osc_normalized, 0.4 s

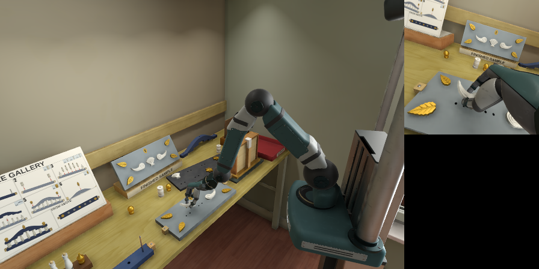R 584 4 75, 25 36 -90, 84 -55 1, 8, tips 16 30 124, 16 60 126, 7 45 64. Base. Camera 226 802 833, 30 -86 -42, -95 -31 -4

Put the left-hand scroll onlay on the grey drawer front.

[-0.009, 0.048, -0.112, 0.004, 0.000, 0.007, 1.00, 0.000, 0.000, 0.000, 0.000, 0.000, 0.000, 0.000, -0.007, -0.001, 0.000, 0.000, 0.000]
